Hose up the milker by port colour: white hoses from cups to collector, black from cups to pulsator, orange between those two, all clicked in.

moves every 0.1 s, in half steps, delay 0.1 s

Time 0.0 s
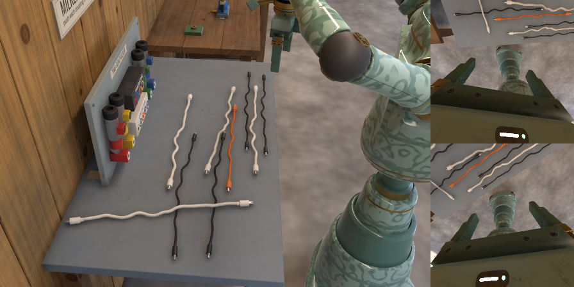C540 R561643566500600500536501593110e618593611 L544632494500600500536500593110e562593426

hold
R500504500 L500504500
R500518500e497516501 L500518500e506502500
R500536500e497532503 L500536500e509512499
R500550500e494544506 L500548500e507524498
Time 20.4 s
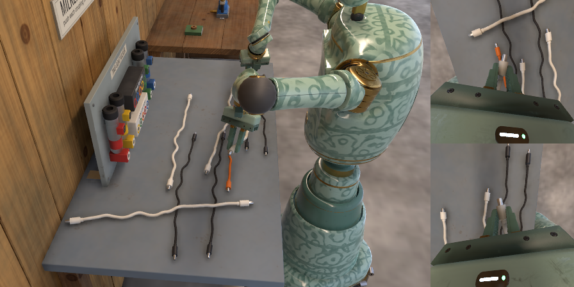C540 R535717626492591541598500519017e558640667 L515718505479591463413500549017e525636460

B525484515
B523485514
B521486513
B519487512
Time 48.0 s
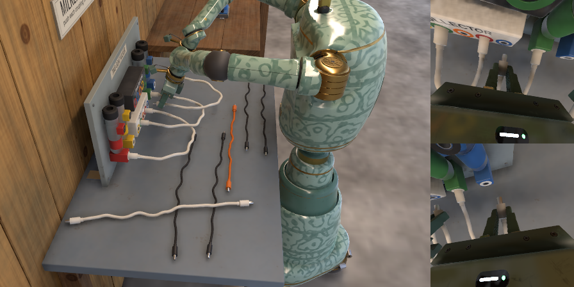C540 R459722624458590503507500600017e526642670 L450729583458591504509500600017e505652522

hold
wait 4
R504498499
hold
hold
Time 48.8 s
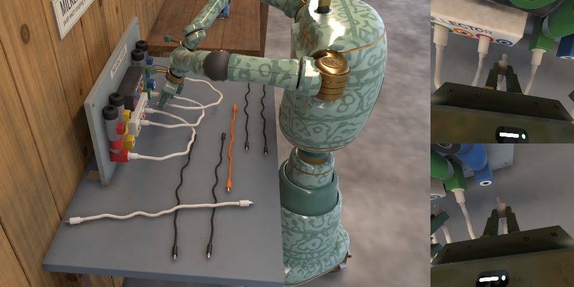C540 R459722624458590503507500600017e527641670 L450729583458591504509500600017e505652522

R500500500
L500498500
L496498499
L492500498
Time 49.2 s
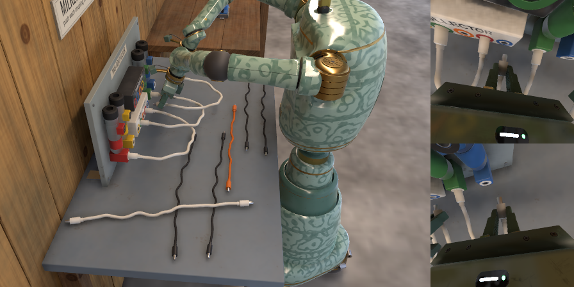C540 R459722624458591503507500600017e526642670 L450729583458591504509500600017e505652522

L485500493
L482500492
L480498496
L484498499
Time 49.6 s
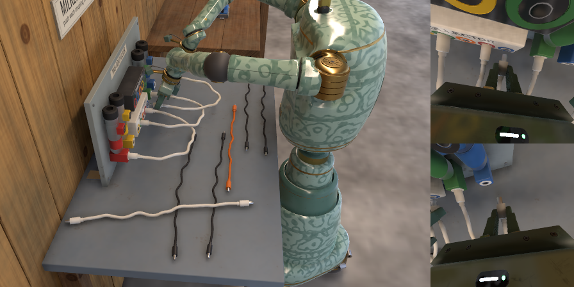C540 R459722624458591503507500600017e526642670 L446730581458591504509500600017e506653522

L485498502
L485500502
L487500500
L489498501
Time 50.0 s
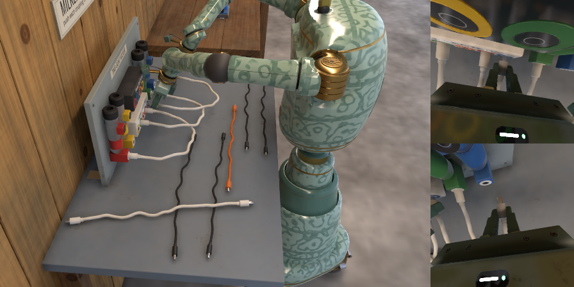C540 R459722624457590503507500600017e526642670 L444730582458591504509500600017e506655524

hold
hold
hold
hold
L487500500501500503500
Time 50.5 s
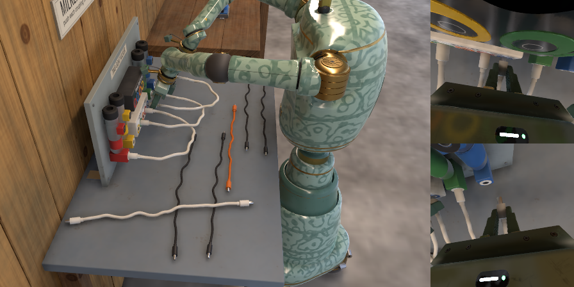C540 R459722624458590503507500600017e526642670 L443730582459591504509500600017e506655525

L480500502
L472500502501500504500
L463500503
L460500502501502509500
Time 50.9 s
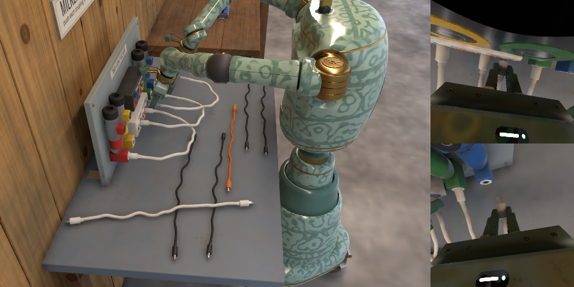C540 R460722624457590504507500600017e527642670 L442730582459591503508500600017e507657527

L461500503
L472500502502502507500
R493504502 L481500500501502504500
L490498499
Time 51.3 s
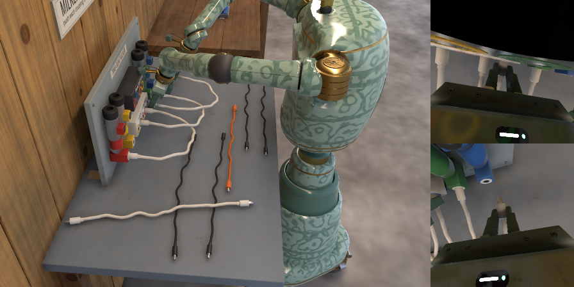C540 R460722624457590504507500600017e527642670 L441730582459591503508500600017e507657527

L498498499501502503500
L500498500
hold
L499498502
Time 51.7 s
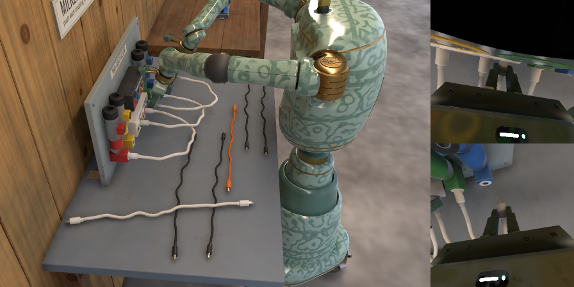C540 R459722624458591503507500600017e526642670 L441730582458591504509500600017e506656525

hold
L499498502500500500510
L502498501
L504498499
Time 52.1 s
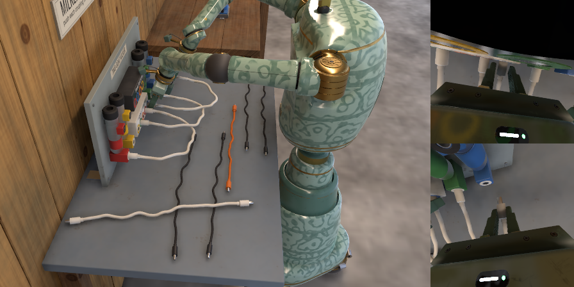C540 R459722624458590503507500600017e527641670 L441730582458591504509500600027e506656526

hold
L504494499
L509484499
L516472497
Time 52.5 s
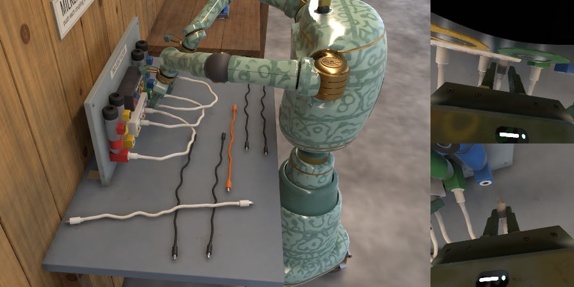C540 R459722624458591503507500600017e527642670 L442728582458591504509500600027e506654525

R498500493 L526456489
R492504485 L538448478
R484514472 L544456466e494454439
R477520466 L545472456
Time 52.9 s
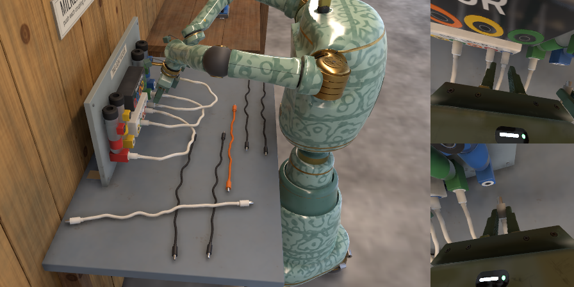C540 R457724621458591503507500600017e524643667 L449719578458591504509500600027e505644515

R477524474 L529488467500500500500
R482522490 L513494485
R489514501
R497504501
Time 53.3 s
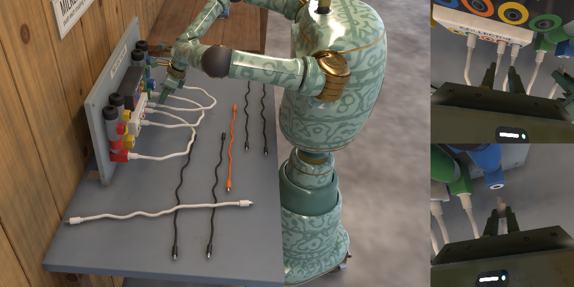C540 R453729618458591503507500600017e521647663 L453717574458590504509500600027e505641510

hold
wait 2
L502500501
R500498500
R496498499
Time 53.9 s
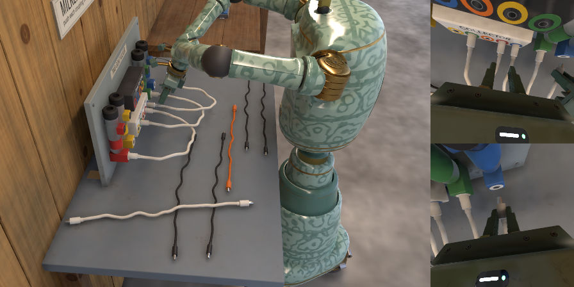C540 R453729618458591503507500600017e521647663 L453717574458591504509500600027e505642510

R490498497
R486500498
R485500500
R485500502
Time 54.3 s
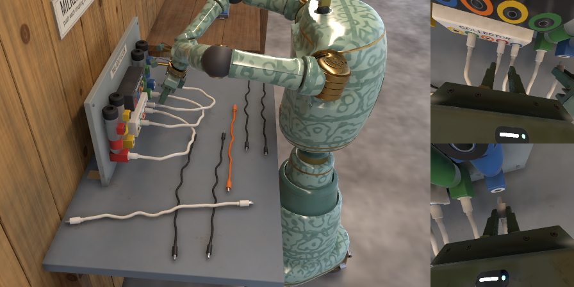C540 R451729618458591503507500600017e521647662 L453717574458591504509500600027e505642510

R485498502
R485498500
R487498500
R489498501
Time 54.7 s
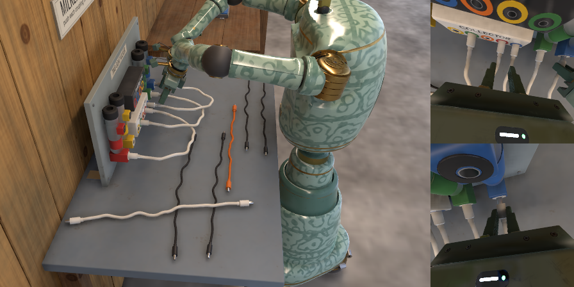C540 R448729618458591503507500600017e520648660 L453717574458591504509500600027e505642510

R492498500
R492498500499500502500
hold
hold
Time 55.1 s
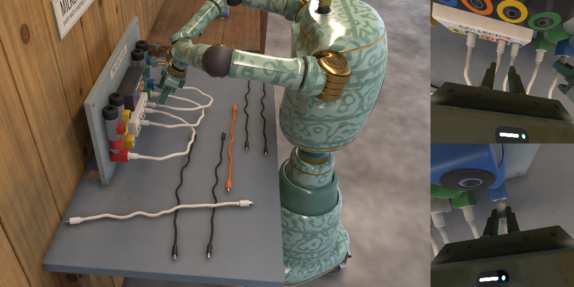C540 R447729619458591503507500600017e519649659 L453717574458591504509500600027e505642510

hold
R489498501
R481498500499500504500
R474500502
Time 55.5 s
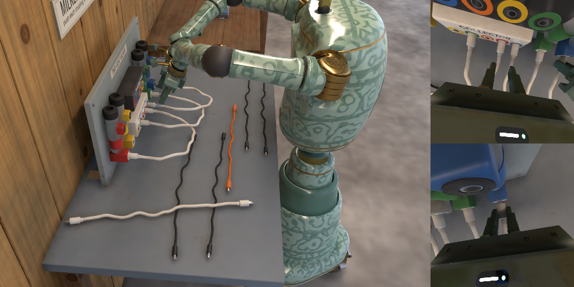C540 R446729619458591503507500600017e519649659 L453717574458591504509500600027e505642510

R466500502500500506500
R461500503
R466500502
R472500502
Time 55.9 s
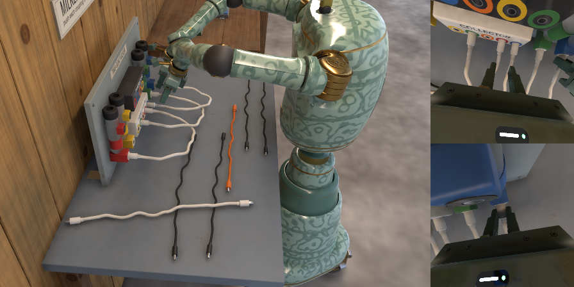C540 R444729619458591503507500600017e519650657 L454717574457590504509500600027e505642510

R482498503
R491498501501498504500
R500498500499498502500
R501498498
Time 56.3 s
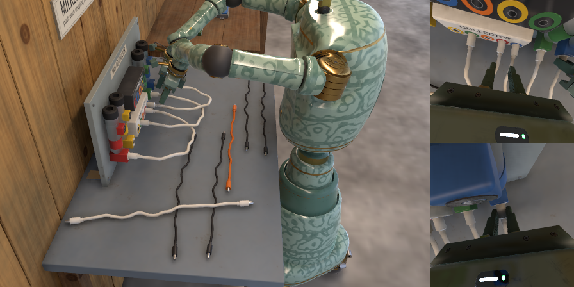C540 R444729619458591503507500600017e519649658 L453717573458591504509500600027e505642510

R501498498
hold
hold
R503498499500500500510
hold
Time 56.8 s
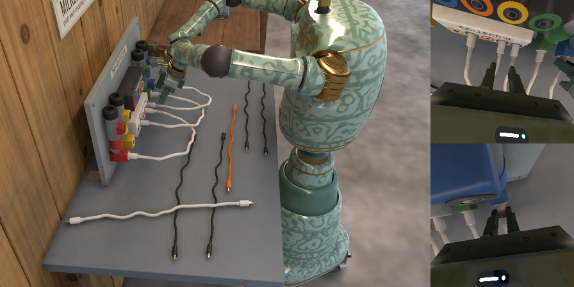C540 R444729619458591503507500600017e519649659 L453717573458591504509500600027e505642510

R505496497
R506492500
R510480501
R521466500 L504498499500498500500
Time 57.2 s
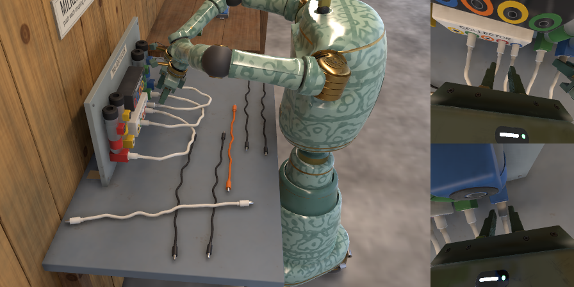C540 R446727619458591503507500600027e520648659 L453717574458591504509500600027e505642510

R542454507502508501500 L518498489500490500500
R568452517502520501500 L538496474500482500500
R597464531500534500500 L566494456500468500500
R616480543500546500500 L588492440498454499500
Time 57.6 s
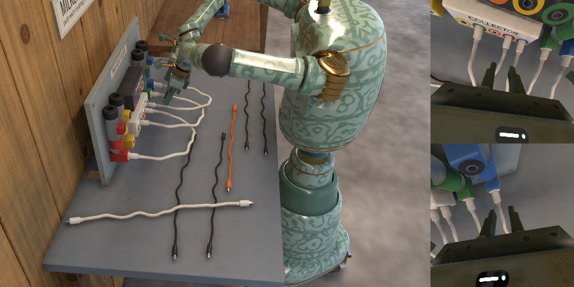C540 R459718622458590509520500598027e525639667 L461717568458591499496499600027e505638506

R629488549500552500500 L601494433498448499500
R631488550500554500500 L603494434498448499500
R629488549501552498500 L601494433498448499500
R620490546501548498500 L593494437498452499500
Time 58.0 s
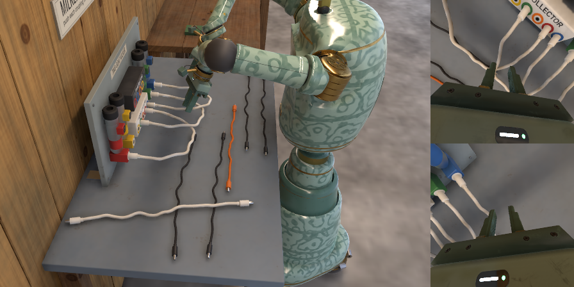C540 R486715632463590523555501584027e534633677 L482716555461591483459499591027e507631500

R592494535501538498500 L571496453498462499500
R560496523501526498500 L547498471498474499500
R530498512 L524500484e499506491
R510500503501504498500 Le498508493
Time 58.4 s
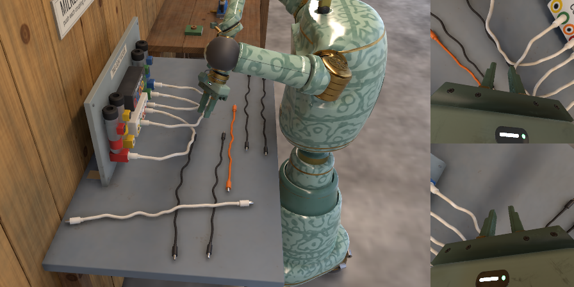C540 R500714637469590529570501572027e539632682 L493715548465590476442500582027e507630497

R502500501
hold
hold
L500498500 B501503506
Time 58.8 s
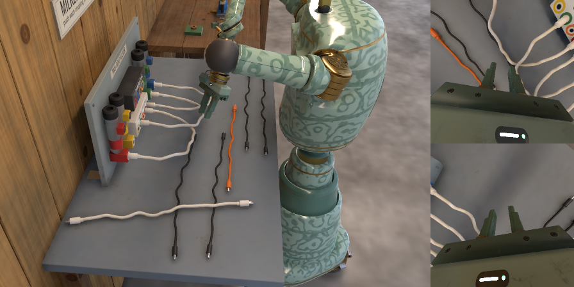C540 R500715637470591529570500571027e539632681 L493715548465591475442500582027e507631497

B503508516
B505514528
B507520539
B508525550
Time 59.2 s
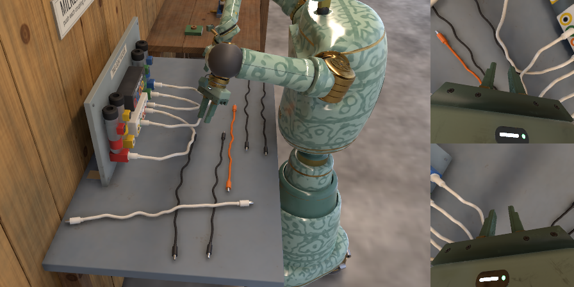C540 R493715624467591527565500576027e528632671 L492715534467590473436500577027e510631485

B510530559
B511534566
B511536571
B512538576
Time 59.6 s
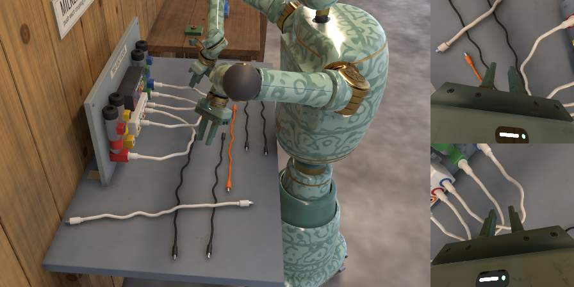C540 R480715594464591521551500586027e510632650 L494715505472591468425500566027e518631464

B512540580
B512541580
B512540578
B512539576
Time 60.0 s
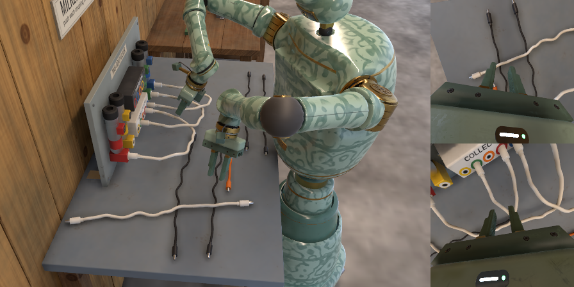C540 R471715542459591511527500596027e483632599 L507715460482591462410500544027e545631423

B511536571
B510533565
B509528557
B508524548
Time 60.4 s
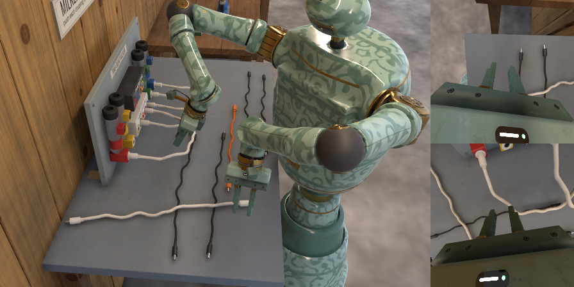C540 R473714503458591503508500600027e474632562 L525715429489591459403500525027e569631401

B507519537
B505514526
B503507515
hold
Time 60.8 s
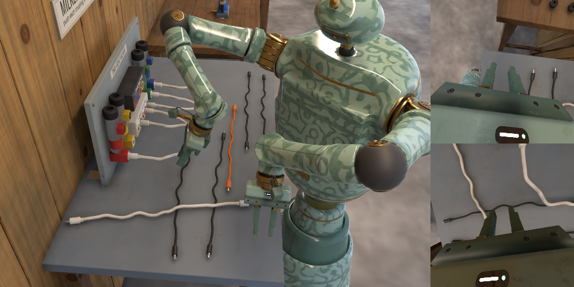C540 R477714486458591500499500600027e472632545 L534715417493591458401500517027e580631392

hold
hold
hold
hold
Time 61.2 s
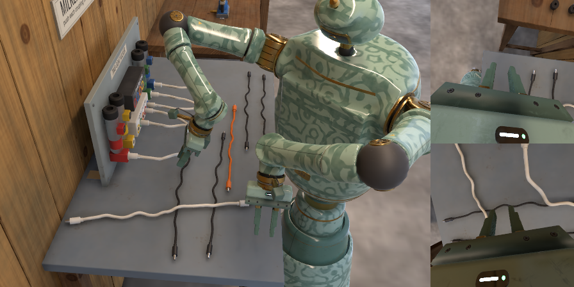C540 R476714486458591499499500600027e472632545 L534715418493591458401500517027e580631392

R493500496 L500502506500492500500
R484502491 L499504516500484500500
R470504482500498500500 L499510529500470500500
R458504474500496500500 L499516537500458500500
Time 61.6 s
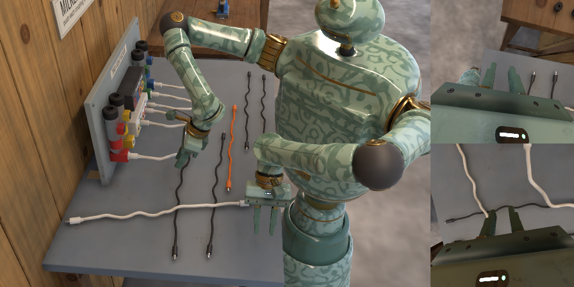C540 R473715484458591499499500600027e472633544 L534716421498591458400500505027e576633395

R449504469500494500500 L499518544500450500500
R445506468 L498520547500448500500
R446506466500496500500 L497520549500446500500
R448506467500496500500 L498520552500446500500
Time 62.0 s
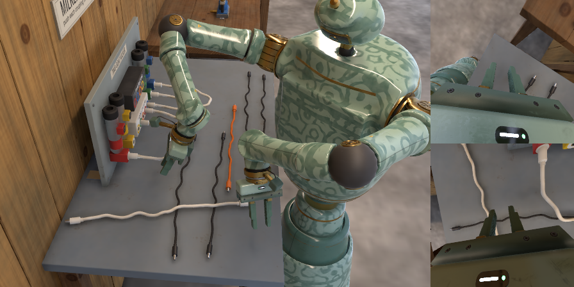C540 R461716477458591498495500600027e471634542 L533721430514591460406500467027e567640402

R448506467499494502500 L498518552499446502500
R446508466 L498518552500446500500
R446512466497496501500 L496520551500446500500
R448516467498494499500 L496520551500448500500e482550524
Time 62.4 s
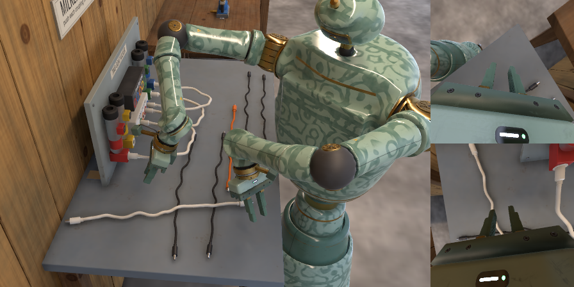C540 R450718470458591497492500600027e471637537 L533725441529590469426500433027e562648409

R445520468 L496520551500446500500
R446524466500496500500 L496520553499446502500
R448528467499496502500 L494520553499448502500
R448532467499494502500 L493520555500448500500
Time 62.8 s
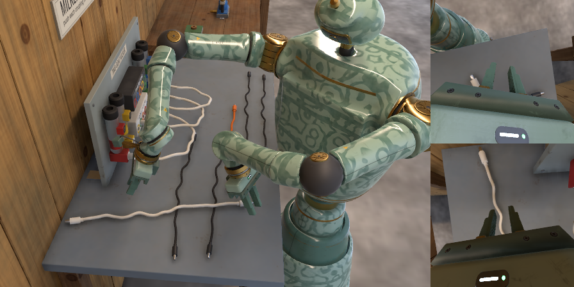C540 R438724463458591495489500599027e471643530 L532729453538590482458499409027e559658413

R446534466 L493520555500446500500
R448534467500496500500 L494520553499446502500
R449534467500496500500 L495518549501448503500
R455532471499496502500 L494516546502454501500
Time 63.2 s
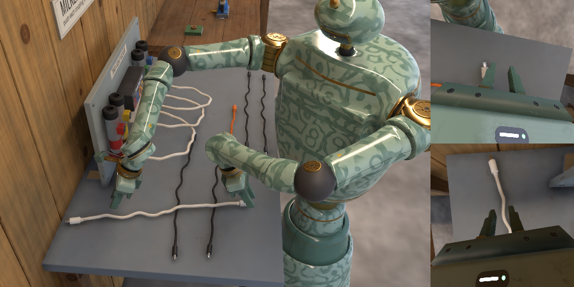C540 R427730457459591495486500599027e472649523 L530733463542591496492499400027e558665416

R467522479497496501500 L495512536500466500500
R479514487 L497508524500478500500
R489506494 L498502512500488500500
hold
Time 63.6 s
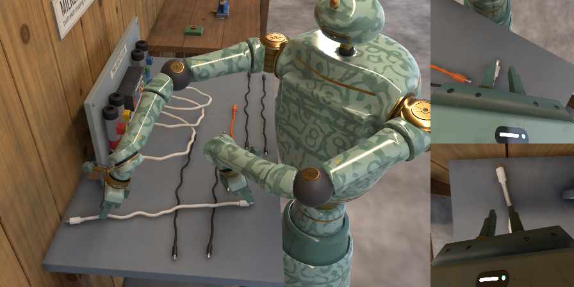C540 R421735453459591493484500599027e475657515 L529736469542590506516500401027e559672418

hold
L502500501
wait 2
L494508505499506502500
L487516508499512502500
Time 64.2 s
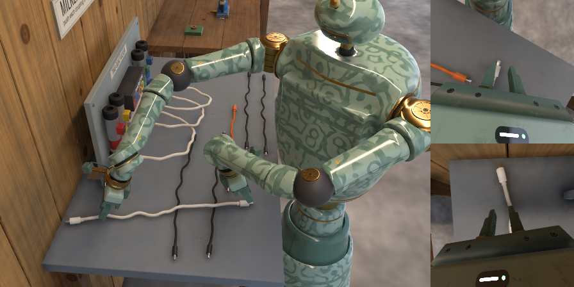C540 R421735453458591493484501599027e474657515 L529736469542590506516500401027e559672418

L484526510500512500500
L484532510500510500500
L492536506500508500500
L497532503
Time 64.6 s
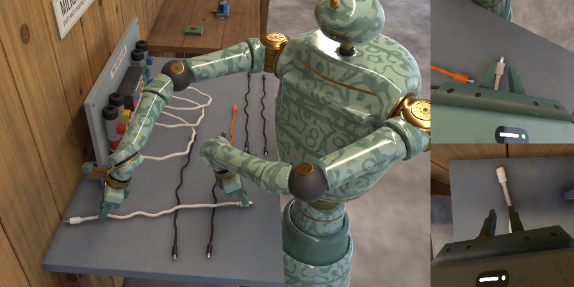C540 R420735453458591493484501599027e474657516 L526742471543590502507499400027e557674426

L502526501
L500518500
L500508500
hold
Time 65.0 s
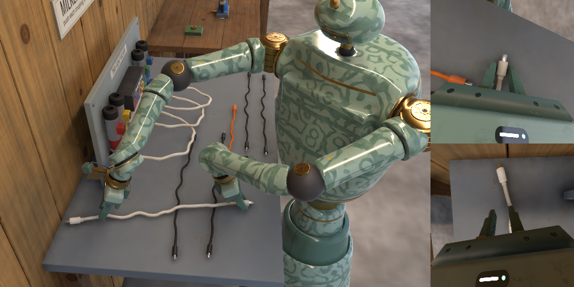C540 R421735453458591493484501599027e475657515 L526746471543590502506500400027e557676427

R500500500
hold
L500504500499498502473
hold
hold
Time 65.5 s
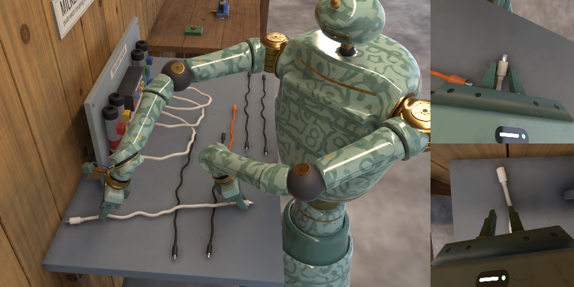C540 R421735453458591493484501599027e475657515 L526746472542591503506500400018e557676427

hold
L501502498
L503488499
R498498499 L509474499e502494486
R494498500 L532470504
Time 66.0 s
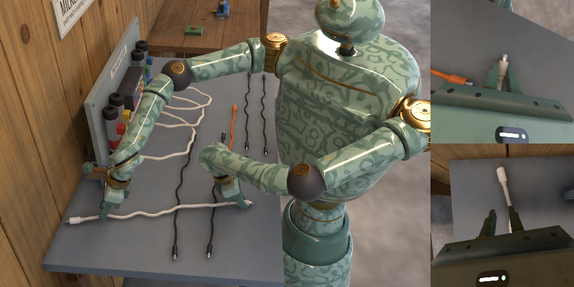C540 R420735453458591493484501599027e475657515 L526745472542591502507500400017e557675425

R491498503 L560480510
R488498505 L576490511
R486498504 L578496512
R489500503 L560498508
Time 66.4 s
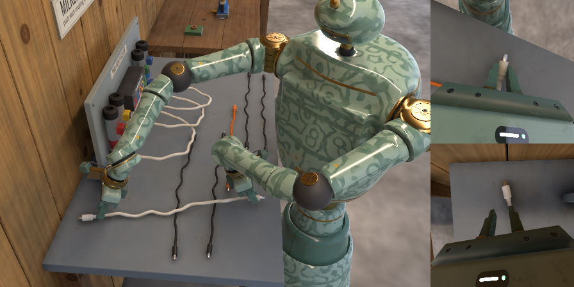C540 R418735453458591493484501599027e475658515 L538741473541591502507500400017e562678417

R492500504 L540500506
L520500504
hold
hold
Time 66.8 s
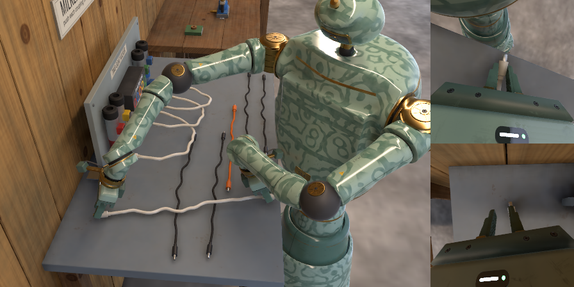C540 R417735454458591493484501599027e475658515 L546742475542591503507500400017e563679415

hold
R503504509
R507512519
R509522526500502500500
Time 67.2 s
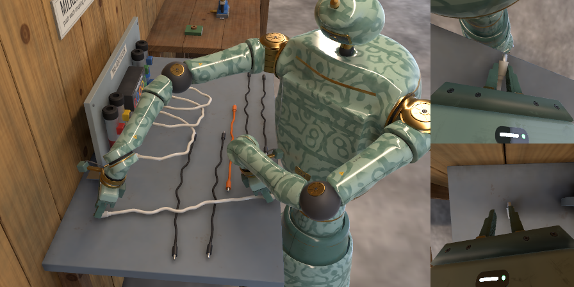C540 R417736455458591493484501599027e474658517 L546742475542591503507500400017e563679415

R508530528
R505534518
R502534507
R502528501
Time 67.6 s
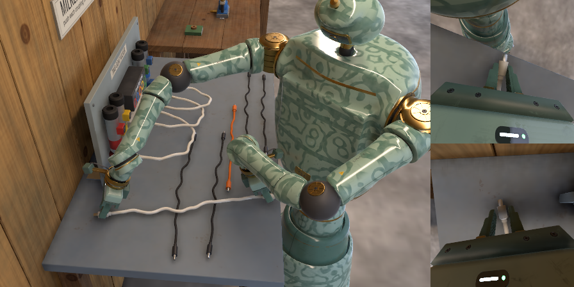C540 R418743459458591493485500599027e474661519 L546742475542591503507500400017e563679415

R503518499
R500508500
hold
hold
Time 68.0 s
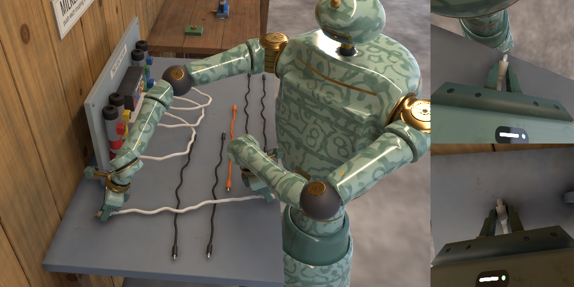C540 R418745459458590493485500599027e474663518 L546741475542591503507500400017e563679415

R500506500500500500473
hold
hold
hold
R501504498
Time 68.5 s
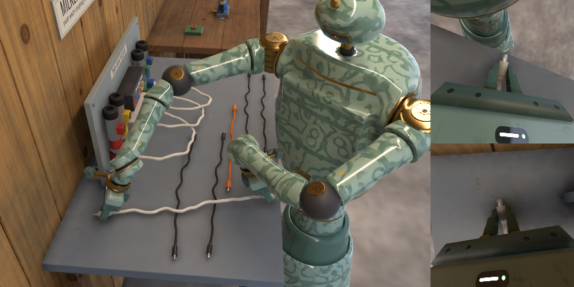C540 R418745459458590494486500599017e474663518 L546742475542591503507500400017e563679415

R501492498 L500498500
R503472499 L500490500500502500500
R504438501 L501462496
R510414507500504500500 L506436489500506500500
R540420521501512498500 L514436454500522500500
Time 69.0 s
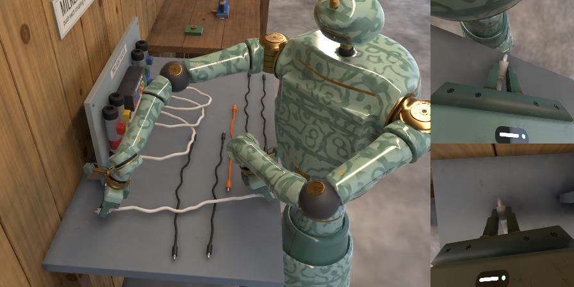C540 R419737459458590493486501599017e472655522 L546736474542591502506500400017e563674413

R571444535501520498500 L524448415500540500500e517438445
R591462543501526498500 L530462390500550500500e531434436
R600468548503530499500 L531468382498554499500e539430435
R604468549503530499500 L530470379498556499500e544422439
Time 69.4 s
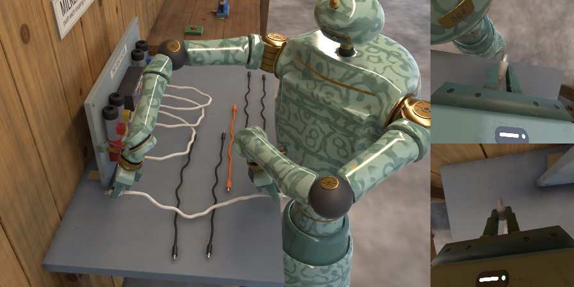C540 R434725467457590499501501600017e471643531 L551726456541591490476500403017e569660400

R604472549501530498500 L530470379498556499500e552422443
R604472549501530498500 L530468379500556500500
R604470549501530498500 L530470379500556500500
R604470549501530498500 L529470381500558500500
